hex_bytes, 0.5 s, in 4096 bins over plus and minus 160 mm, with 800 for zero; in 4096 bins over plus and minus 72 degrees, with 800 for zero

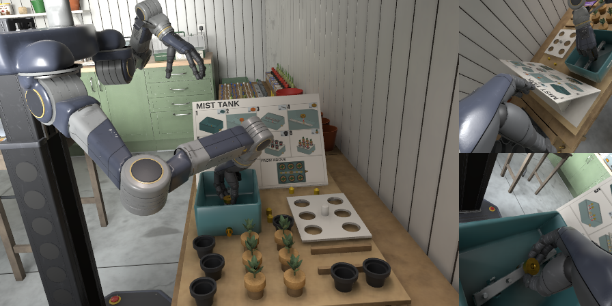R -35 492 914, 1 100 0, -60 0 80, 25, tips 15 26 125, 24 66 125, 6 66 125, -10 40 66, -21 39 60. L -166 199 1230, 0 100 0, -92 0 40, 96, tips 15 12 123, 21 -106 124, 4 -106 125, -13 -107 122, -28 -104 102. Base. Camera 560, -2 37 93, 100 6 0

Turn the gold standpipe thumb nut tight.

80A803805801808A7DEAA80E85E7E87FB7C57EF8007CB7E68017FF7C380A80E7B88038057FE800800800000800800800800800800800800800800800800800800800800800800
